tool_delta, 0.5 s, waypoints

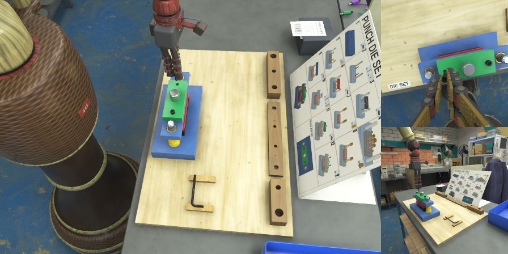R -81 707 654, 0 100 0, -27 0 -96, 9. Base. Camera 1774, -5 84 54, 100 5 0

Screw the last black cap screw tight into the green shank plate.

R499500521500500500498 B500500500
